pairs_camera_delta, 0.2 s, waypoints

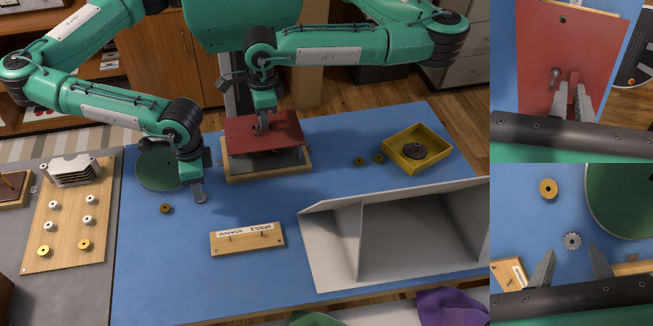R -110 54 929, 6 65 76, -14 -75 65, 48. L 46 -100 975, 7 65 75, -14 -74 66, 12. Base. Camera 784, -7 -65 -76

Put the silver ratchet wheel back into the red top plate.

R: position x=+0 y=+0 z=+0 | L: position x=+0 y=+1 z=+2 rotation rx=-0.2 ry=+0.0 rz=+0.1 grip=-12 | base forward=+0 left=+0 turn_left=+0.0
